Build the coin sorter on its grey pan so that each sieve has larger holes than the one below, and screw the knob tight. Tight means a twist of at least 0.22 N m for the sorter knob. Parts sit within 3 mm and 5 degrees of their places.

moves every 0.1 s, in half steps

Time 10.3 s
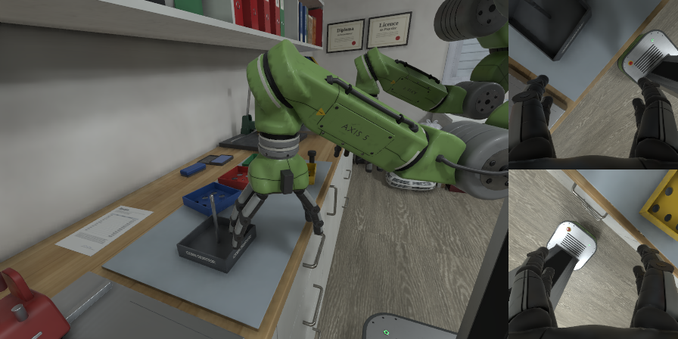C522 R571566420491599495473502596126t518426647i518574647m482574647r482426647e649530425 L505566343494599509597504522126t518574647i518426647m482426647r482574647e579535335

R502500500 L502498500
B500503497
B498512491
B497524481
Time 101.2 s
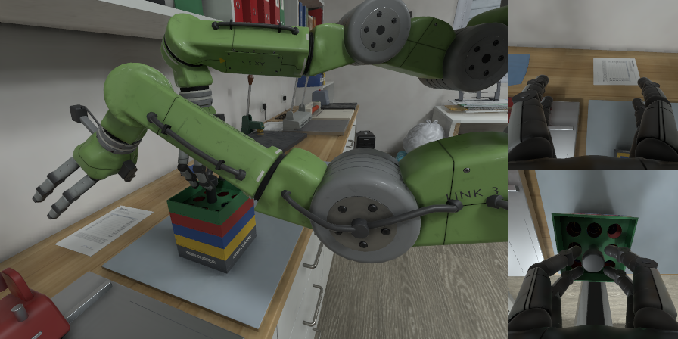C522 R473551369500600500537500593032t518476647i518524647m482524647r482476647e550489368 L418545358430564532541500591126t518574647i518426647m482426647r482574647e528534309

R504498499498414500500
R504496499499392502500
R504498501500388502500
R504498501500388500500
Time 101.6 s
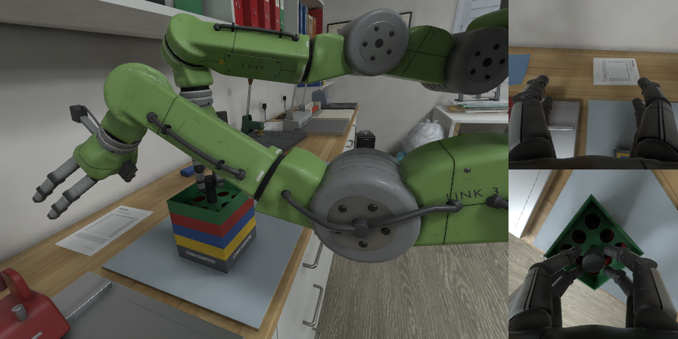C522 R473550369500600500461500592032t518476647i518524647m482524647r482476647e550494368 L418545358430564532541500591126t518574647i518426647m482426647r482574647e528534309

R504498499500388500500
R504498501500388500500
R504500499500388500500
R504496499500388500500
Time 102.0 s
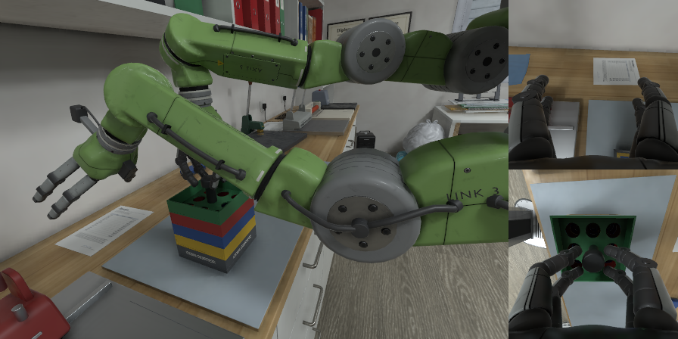C522 R473550369501600500406501535032t518476647i518524647m482524647r482476647e550497368 L418545358430564532541500591126t518574647i518426647m482426647r482574647e528534309

R504498501500386500500
R504498501500386500500
R504498501500388500500
R504498499500388500500
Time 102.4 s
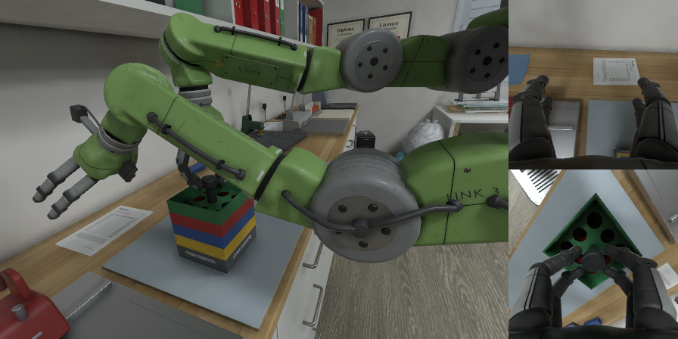C522 R473550369501600500411501454032t518476647i518524647m482524647r482476647e549500368 L418545358430564532541500591126t518574647i518426647m482426647r482574647e528534309

R504498499500388500500
R506498499500388500500
R506498499500388500500
R504500501500388500500
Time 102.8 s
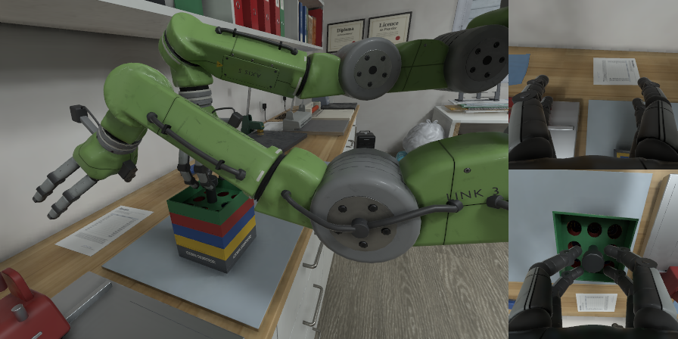C522 R473550369500600501473501404032t518476647i518524647m482524647r482476647e549503367 L418545358430564532541500591126t518574647i518426647m482426647r482574647e528534309

R504498501500388500500
R504498501500388500500
R504498499500388500500
R504498499500388500500
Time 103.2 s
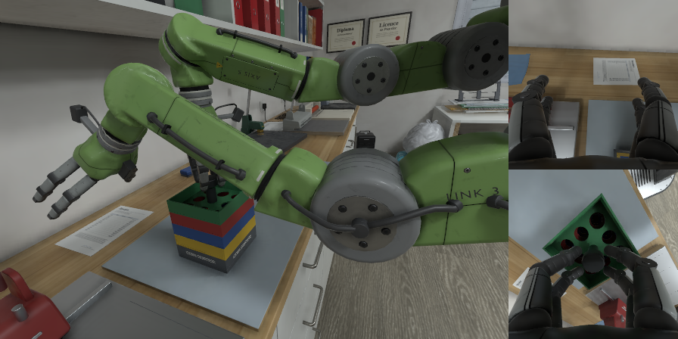C522 R473550369500600501552501415032t518476647i518524647m482524647r482476647e548505367 L418545358430564532541500591126t518574647i518426647m482426647r482574647e528534309

R504498499500388500500
R504498501500388500500
R506496500500388500500
R506496499500386500500
